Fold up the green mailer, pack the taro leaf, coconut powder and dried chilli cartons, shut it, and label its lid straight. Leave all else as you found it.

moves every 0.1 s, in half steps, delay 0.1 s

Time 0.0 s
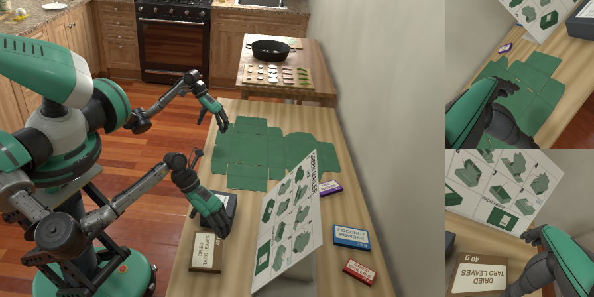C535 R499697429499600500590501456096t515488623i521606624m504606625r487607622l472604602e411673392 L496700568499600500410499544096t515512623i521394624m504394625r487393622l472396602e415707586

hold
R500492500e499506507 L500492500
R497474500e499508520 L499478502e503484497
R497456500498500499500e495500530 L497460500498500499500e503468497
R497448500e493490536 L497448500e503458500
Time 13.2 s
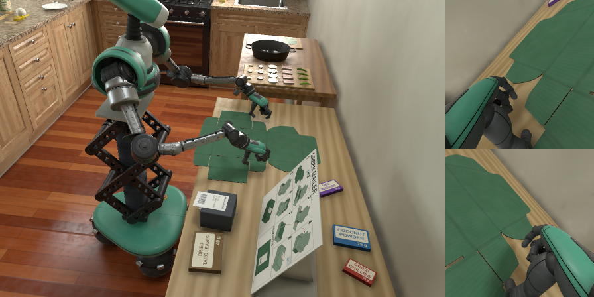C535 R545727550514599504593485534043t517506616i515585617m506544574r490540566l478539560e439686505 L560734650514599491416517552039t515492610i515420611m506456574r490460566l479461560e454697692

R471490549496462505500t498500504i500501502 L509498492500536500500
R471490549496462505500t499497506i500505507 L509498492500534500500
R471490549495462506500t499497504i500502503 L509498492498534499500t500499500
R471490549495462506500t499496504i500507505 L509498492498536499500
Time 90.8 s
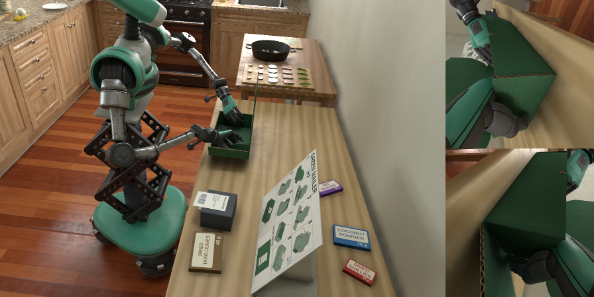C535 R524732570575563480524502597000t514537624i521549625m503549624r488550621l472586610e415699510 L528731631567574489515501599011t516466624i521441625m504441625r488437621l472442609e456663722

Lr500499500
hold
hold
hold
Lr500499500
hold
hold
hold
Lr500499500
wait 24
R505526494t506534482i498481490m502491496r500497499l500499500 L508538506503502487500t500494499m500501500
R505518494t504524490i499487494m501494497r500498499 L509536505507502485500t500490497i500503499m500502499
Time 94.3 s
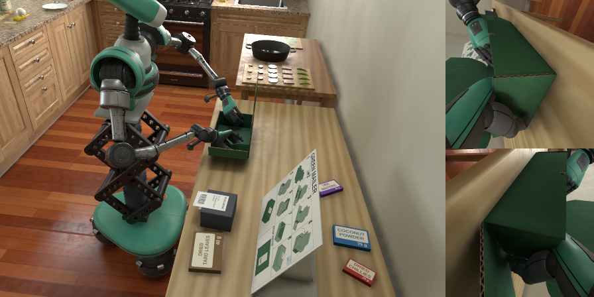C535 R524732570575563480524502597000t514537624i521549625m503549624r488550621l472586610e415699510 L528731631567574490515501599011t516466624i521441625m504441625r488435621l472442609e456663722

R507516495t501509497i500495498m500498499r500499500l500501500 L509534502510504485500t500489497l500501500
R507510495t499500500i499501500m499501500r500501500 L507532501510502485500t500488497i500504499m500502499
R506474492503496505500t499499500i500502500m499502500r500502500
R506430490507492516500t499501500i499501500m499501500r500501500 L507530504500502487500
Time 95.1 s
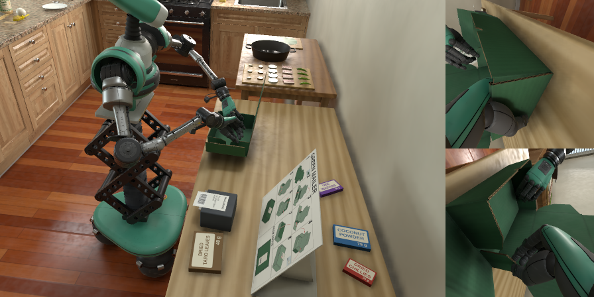C535 R524709567562578492515499599007t514532624i521554625m503555624r487555621l472590609e427686499 L528732631569572495516492598006t515464624i521443625m504443624r488435621l472443609e456666721

R491430448517494530500t501494500i500510500m501509501r500505500l501503499
R485454425517498530500t501496500i500506500m501504501r500505500l500505498
R483468409518502528500t501491500i500510500m500510500r500508500l500511495
R481472405519504530500t500496500i500504500m500504500r500506500l500506497
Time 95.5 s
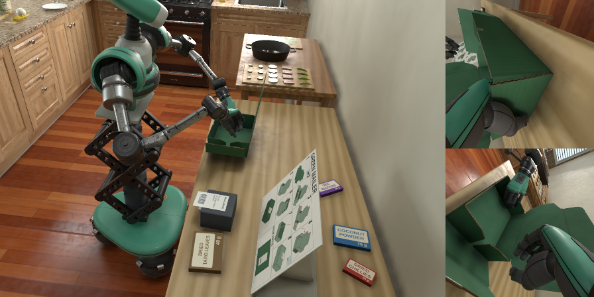C535 R519697553544590503514489598024t515526624i521565625m504565625r487564621l472597606e426678493 L528732631569572495516492598006t515464624i521443625m504443624r488435621l472443609e455666721

R481474402519504530500t500493500i500507500m500507500r500509500l501504498
R483478409516502527500t500490500i500510500m500510500r500509500l500503498
R490488444511500518500t500484500i500516500m500515500r500514500
R498498480t500482500i500518500m500518500r500518500
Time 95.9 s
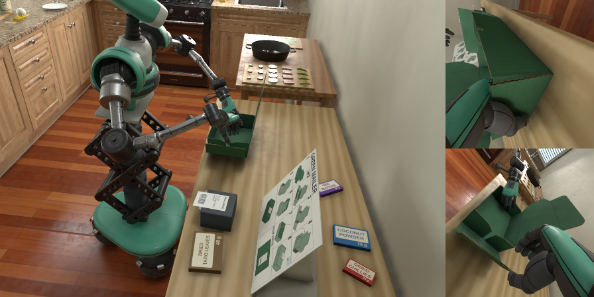C535 R514692536529595514518480596047t515515624i521577625m504577625r488575621l472599605e422673489 L528732631569572495515492598006t515464624i521443625m504443624r488435621l472443609e455666721

Ri500514500m500514500l499505497
Rt500494500r500511500
hold
hold
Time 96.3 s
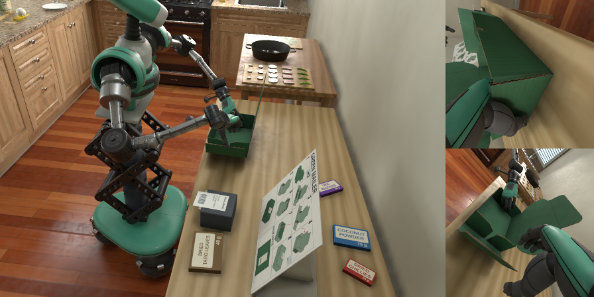C535 R514692536528595514519480596073t515503624i521590625m504590625r487590622l472601604e422673489 L528732631569572495516492598006t515464624i521443625m504443624r488435621l472443609e456666721

hold
R506504502
hold
hold
hold
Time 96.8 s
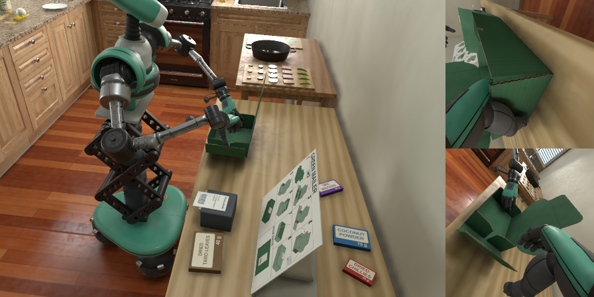C535 R514692536528595514519480596073t515503624i521590625m504591625r487591622l472601604e422673489 L528732631569572495515492598006t515464624i521443625m504443624r488435621l472443609e456666721

L507526504
L507528501501502490500
L506528500503502490500
Rl500503499 L506530500
Rl500502499
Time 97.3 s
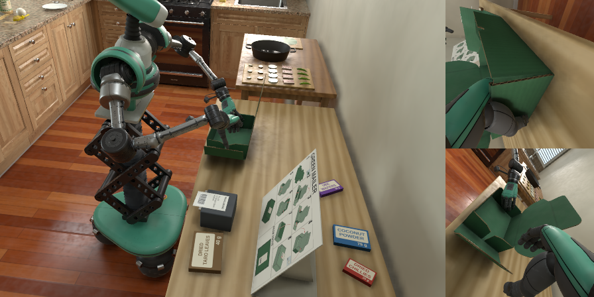C535 R514692536528595514519480596073t515503624i521590625m504591625r487591622l472601604e422673489 L528732630569572497516490598006t514464624i521443624m504443624r488435621l472443609e456667721

Rl499500500
Rl500498501
Rl500497502
R500506494500502503500l501497502
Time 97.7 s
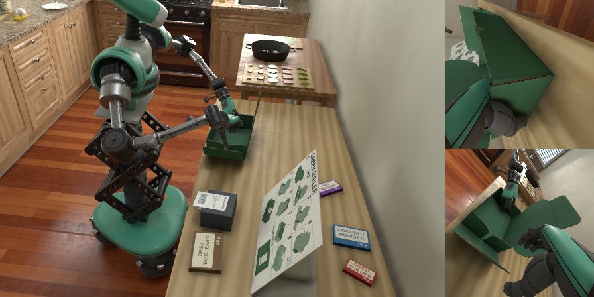C535 R514692536528595514519480596073t515503624i521590625m504591625r487591622l472601604e422673489 L528732630569572496516490598006t514464624i521443624m504443624r488435621l472443609e456667721

R483522467504508508500l500496502
R465546442508512512500l500496502
R465570442513510509500l500497502
R477588459517504501500l500497502
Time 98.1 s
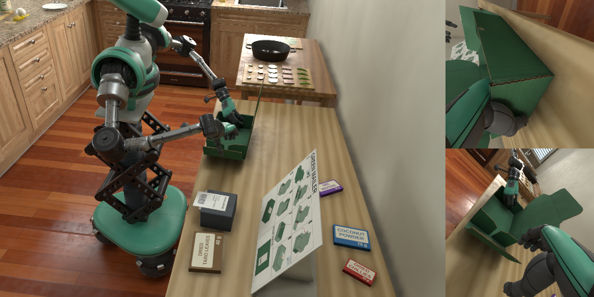C535 R508701527524595518526476593073t515503624i521590625m504591625r487591622l472596607e412673488 L528732630569572496516490598006t514464624i521443624m504443624r488435621l472443609e456667721

R494600482519496493500l500497501
R506600502522490487500
R515576529517488486500
R521544549512488489500
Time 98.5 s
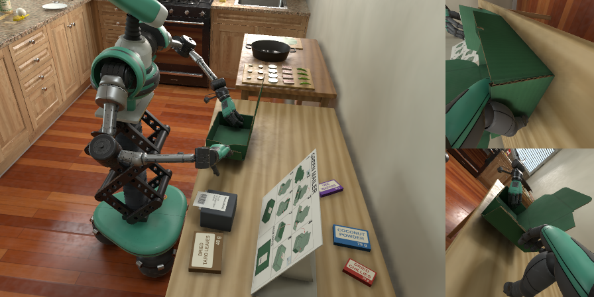C535 R507720528530589534519460590073t515503624i521590625m504591625r487591622l473590609e410685495 L528732630569572496516490598006t514464624i521443624m504443624r488435621l472443609e456667721

R522516561508490491500
R521500562506492492500
R518480560501494493500
R517464554498498493500e508498499
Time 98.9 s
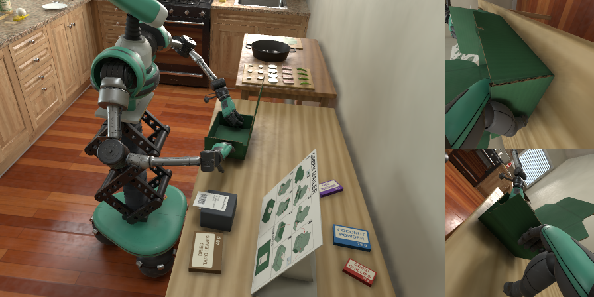C535 R511720541533586539510455589073t515503624i521590625m504590625r487591622l473590609e414690499 L528732630569572496516490598006t514464624i521443624m504443624r488435621l472443609e456667721

R514460554499500492500
R516464555499500492500
R516474561498500493500
R517484564498500493500
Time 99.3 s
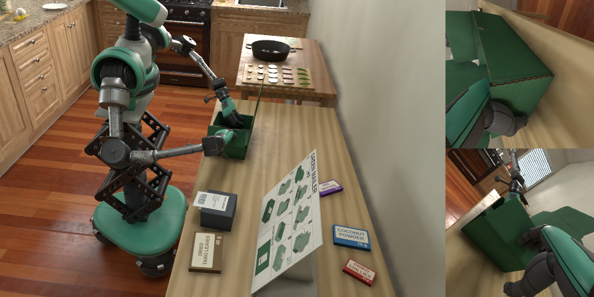C535 R514712553538584538507456590072t515503624i521589625m504591625r487591622l473590609e416690500 L528732630569572496516490598006t514464624i521443624m504443624r488435621l472443609e456667721

R517498567494502495500
R517514564487506500500t500504500i500498500m500497500r500497500l500498500
R513532556479508500500t500506500i500495500m500495500r500495500l500496500
R508544546470510498500t500506500i500495500r500495500l500497500
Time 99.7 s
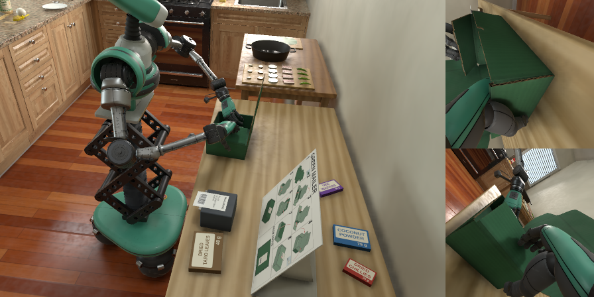C535 R517714566541587528509465593067t515506624i520586625m504588625r487589622l473585610e421691502 L528732630569572496516490598006t514464624i521443624m504443624r488435621l472443609e456667721

R505546531466510497500t500501500i501500500m500499500r500495500l499501499
R503542515466508497500t501509500i501495500m500498500r500493500l499499498
R502530510471508497500t501516499i500492500m500496500
R502518510479508498500t501509500i500495500m500497500 L507528504
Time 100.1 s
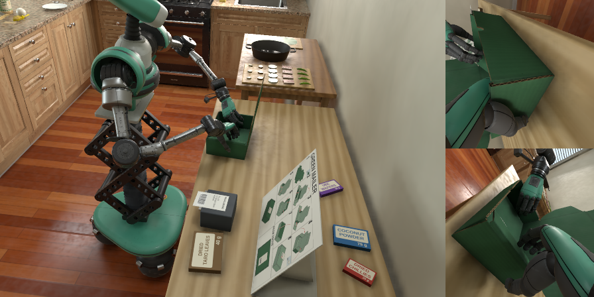C535 R517722570545589505515487598054t515515624i521581625m504585625r488581622l473581610e423691503 L528732630569572496516490598006t514464624i521443624m504443624r488435621l472443609e456667721

R504514508481508497500t500505500i500496500m500496500r500495500l499497499
R504514508483508496500t500502500i501496500m500495500r500494500l500495500
R502518504488506495500t500503500l500495500
R500522500495502493500t500504500i500496500m500496500r500496500l500496500
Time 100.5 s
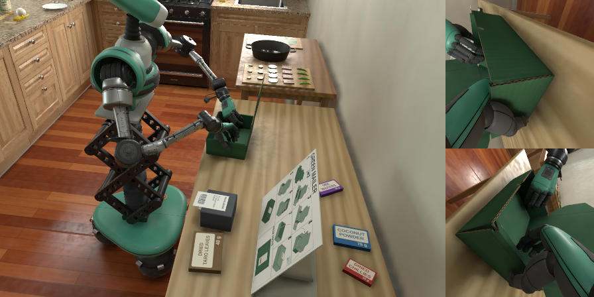C535 R516724571547588493520498598044t515519624i521577625m504580625r488576622l473578609e424692504 L528732630569572496516490598006t514464624i521443624m504443624r488435621l472443609e456667720

R501526498496500492500t500505500i500497500m500497500r500497500l500497500
R503524497498498490500i500496500m500497500r500497500l500497500
R503522497499498492500t501505499i500496500m500497500r500497500l500497500
R503522497498500493500t501506499i500495500m500496500r500496500l500497500
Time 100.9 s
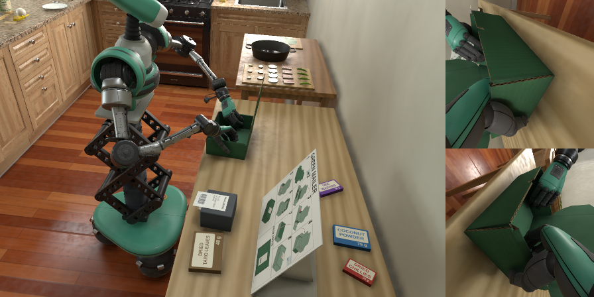C535 R516728570553584491520498598036t515523624i521573625m504576625r488572622l472574609e420693504 L528732630569572496516490598006t514464624i521443624m504443624r488435621l472443609e456667720

R504520495498500493500t501507499i500495500m500496500l500497500
R504516495500500494500t501507499i500494499m500496500r500497500l500497500
R502514494498500496500t501509499i500493499m500497500r500498500l500497500
R504512493t501510498i500492499m500497500r500497500l500497500
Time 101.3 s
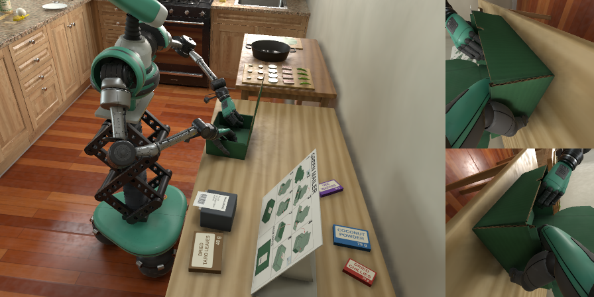C535 R516730570558581490520498598029t515527623i520570625m504571625r488568622l472570609e417693504 L528732630569572496516490598006t514464624i521443624m504443624r488435621l472443609e456667720

R504512493498500499500t502510498i500492499m500497500
R503512490t502511497i500490498m500496499r500497500l500497500
R503510487t503511497i500489498m500496499
R503510484t503511497i500487497m500496499r500498500l500498500
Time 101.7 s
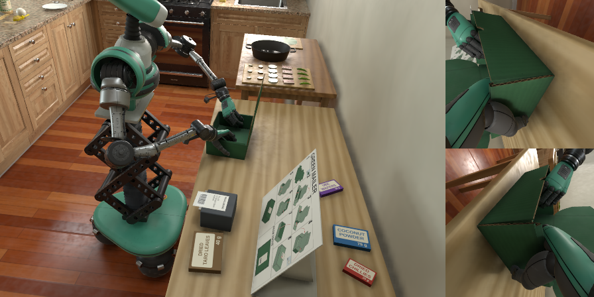C535 R516731568559580490519498598021t514533622i520569625m504568625r488565622l472567609e416693503 L528732630569572496516490598006t514464624i521443624m504443624r488435621l472443609e456667720

R503508487i500486497m500495499r500498500
R502508488t503509498i500485497m500495499r500496499l500498500
R503508490t503510497i500485496m500494498
Rt503512497i500484496m500494498r500496499l500498500
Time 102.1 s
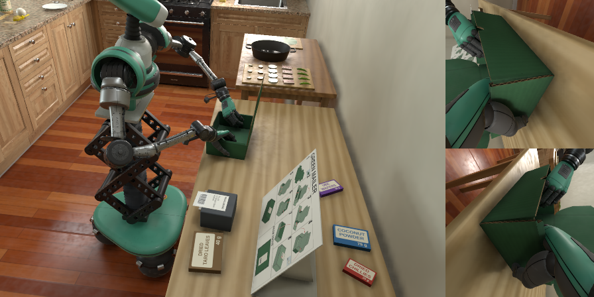C535 R515731568558581490520498598016t514536622i521567625m504566625r487564622l472565609e416692502 L528732630569572496516490598006t514464624i521443625m504443624r488435621l472443609e456667720

Rt504513496i500484495m500493498l500498500
Rt504514496i499483495r500496499
Rt504515495i499483495m501493498r501495499l500498500
Rt505516494i499482494
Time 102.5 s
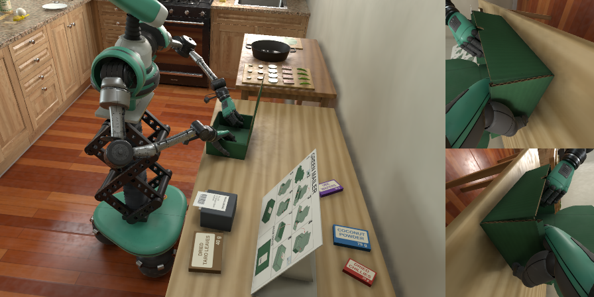C535 R515731568558581489520499598013t514537622i521566625m504565625r487563622l472563609e416692502 L528732630569572496516490598006t514464624i521443625m504443624r488435621l472443609e456667720

Rt505517493i500481494m501492497r501495498
Rt505519493m500492497r500495498l501499500
hold
Rt506521492i498481493m500492497l500499500
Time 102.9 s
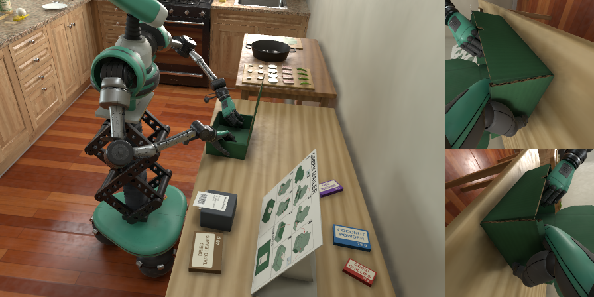C535 R515731567558581489520499598011t515538622i522564625m504563624r488562621l472562609e416692502 L528732630569572496516490598006t514464624i521443625m504443624r488435621l472443609e456667720

Rt506522491i498480493m500491497r500495498l500499500
Rt506523490i498479492l500499500 L507530504t503480492i499507497m500503499r500502500
R503506490 L507532504t505468484i499514494m500507497r500503499l500501500
R502506488t507525488i499478491m500490496l500499500 L507534504t506464480i499516492m500508496r500504499
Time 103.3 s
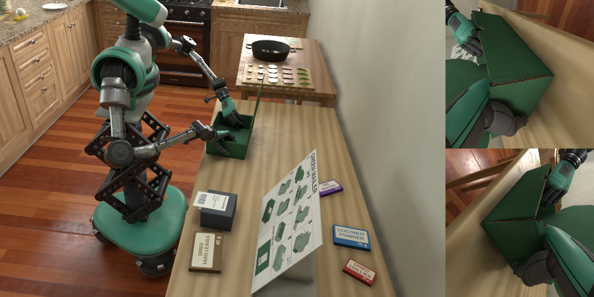C535 R515732567558581489520499598010t514538622i520563625m504563625r487562621l472560609e416692502 L528732630569572496516490598004t514463624i521444624m504443624r488437621l472444609e456667720

R503504487 Lt506464480i499517492m501509496r500504499l500502499
Rt507527488i500476491m501489496r501494498l500499500
R506504487t507527487i501476490m501489495
Rt508528486i501475490m501488495l500498500 Lr500502500
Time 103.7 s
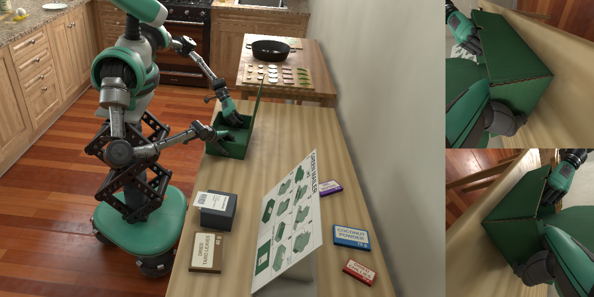C535 R515731567557581488520500598008t515539622i520563626m504562625r488561621l472560609e416692502 L528732630569572496516490598004t514462623i521443624m505443624r488440620l472445608e456667720

Rt508529486i500474489
hold
R503506490r500494498l500497499
Lr500502500
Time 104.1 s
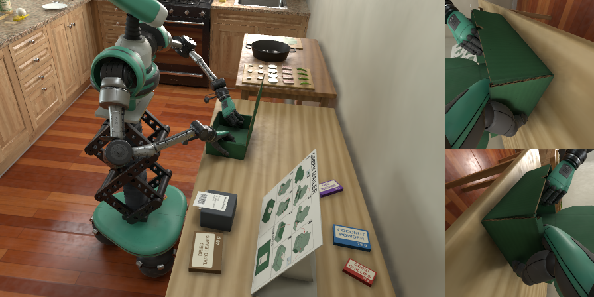C535 R514731567557581489520500598005t515540622i516560625m504561624r488560621l472559609e416692502 L528732630569572496516490598004t514462623i521443624m505443624r488442620l472445608e456667720

R506506490502500494500
R505508491500500487500
R504508493499498483500
R502510491498498480500
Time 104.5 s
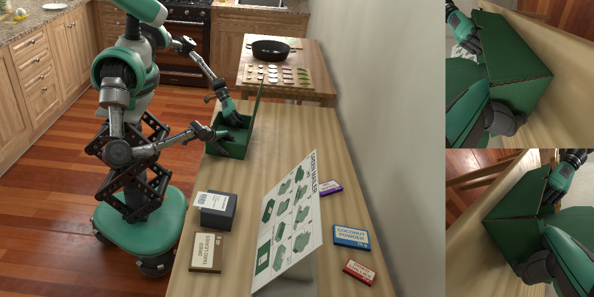C535 R514731567560579488520500598005t517540623i516559625m504560624r487559621l472559609e414692502 L528732630569572496516490598004t514462623i521443624m505443624r488443620l472445608e456667720

R501512493498498477500t505529485i504478491
R501514493497498476500t503532482i504480492m500492496r501496499
R501516493497498479500
hold
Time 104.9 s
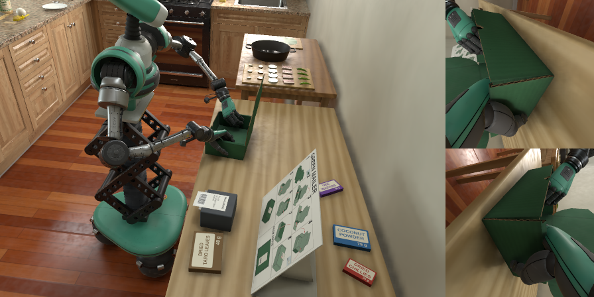C535 R515730567565575486521500598004t519539623i520558625m504559624r488558621l472558609e412692502 L528732630569572496516490598004t514462623i521443624m505443624r488443620l472445608e456667720

R500520494500496484500
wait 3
R500522494
R501526493
R501532493
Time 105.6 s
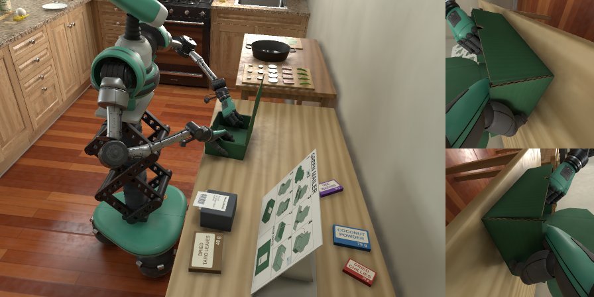C535 R515730567566574486522499598003t520539623i523557625m504558623r488558621l473558609e411693503 L528732630569572496516490598004t514462623i521443624m505443624r488443620l472445608e456667720

R501536493
R501542493
R501544493
hold
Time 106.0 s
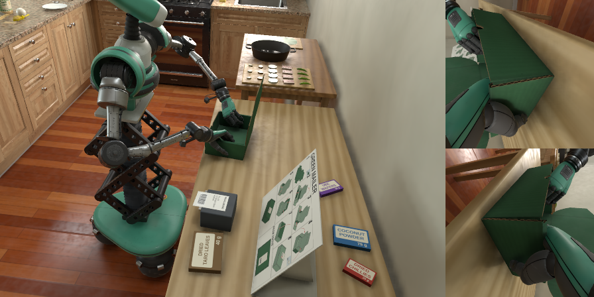C535 R515730567566574486522499598003t520539623i523557625m504558623r488558621l473558609e411693503 L528732630569572496516490598004t514462623i521443624m505443624r488443620l472445608e457667720

R507504498500500500500 L507504498500500500500
hold
hold
hold
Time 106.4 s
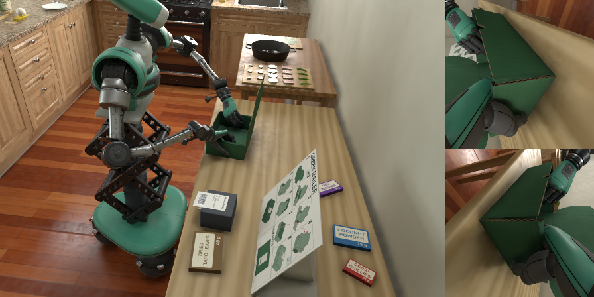C535 R515730566564576485523500597003t520539623i523557625m504558623r488558621l473558609e412693503 L529732629568573496517490598004t514462623i521443624m505443624r488443620l473445608e457667720

hold
R500506500 L500508500
R500516500 L500516500
R500526500 L500526500
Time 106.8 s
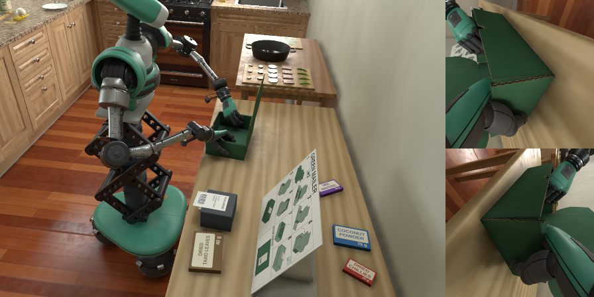C535 R515730566565575485523500597003t520539623i523557625m504558623r488558621l473558609e412693503 L529732629568573496516490598004t514462623i521443624m505443624r488443620l472445608e457667720

R500528500 L500528500
hold
hold
R501528498t501529484i497485493m501495498
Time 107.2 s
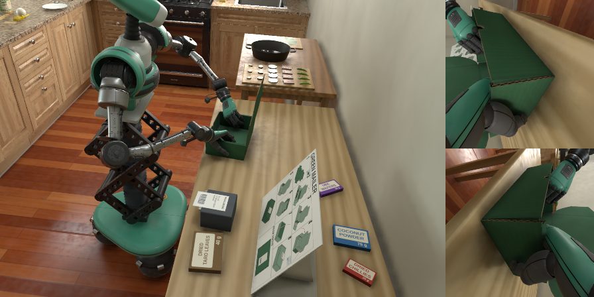C535 R515730567564575485523499597003t519539623i523557625m504558623r488558621l472558609e412693503 L529732629568573496516490598004t513462623i521444624m505443624r488443620l472445608e457667720

R501532498t499522490i497489495m500497499r500498499l500499500
R501534498500498497500t498515494i498493497m500499500r500499500
R503536497t498511496i499495498m500500501l501500500
R504538495t498508498i500497499m500501501r500500501l501500500
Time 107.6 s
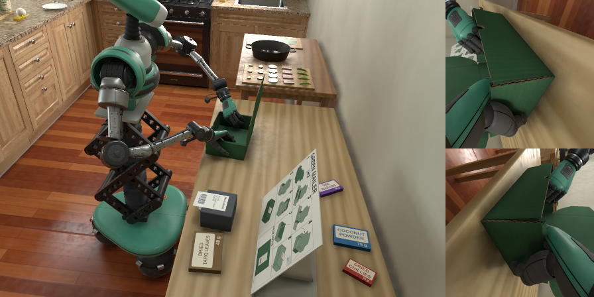C535 R515731567564576485523499597005t517538623i521557624m504558624r488558621l472558609e413693503 L529732629568573496516490598004t513462623i521444624m505443624r488443620l472445608e457667720

R504538495t499506498i500498499
Rt499504499m500501500
Rt500504499i500499500r500499500
Rt500503499m500501500l500501500
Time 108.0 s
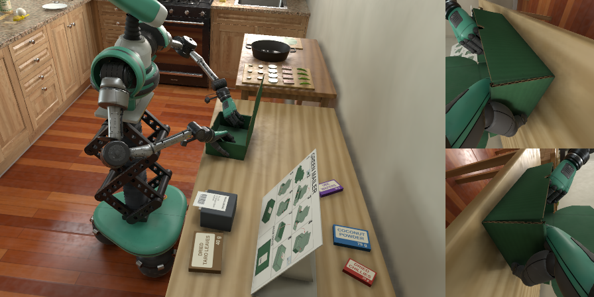C535 R515732567563577486524499597007t515536623i521557624m504559624r488558622l473558609e413694503 L529732629568573496516490598004t513462623i521444624m505443624r488443620l472445608e457667720

Ri499500500
Rt501503500m500501501
R504534493t501502500
R502536494i501500500
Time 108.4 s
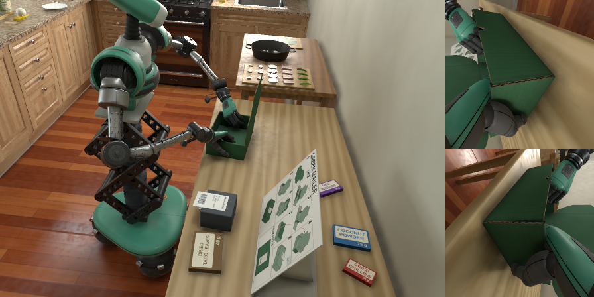C535 R515732567563577486523499597009t515535624i520557624m504560625r488558622l472559609e413694503 L529732629568573496516490598004t513462623i521444624m505443624r488443620l472445608e457667720

R502538494
R504540495
R506504500500500500500t501503499r500499500 L506504500500500500500
Ri500501500
